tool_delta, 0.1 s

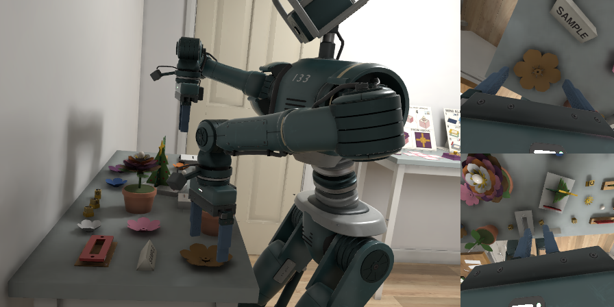R -114 161 1111, -1 100 0, -26 0 97, 23. L -13 326 736, 1 100 0, -48 1 88, 110. Base. Camera 367, 2 20 98, 100 -9 0

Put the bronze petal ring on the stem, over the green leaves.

R500500500 L501500516500501499500 B500500500
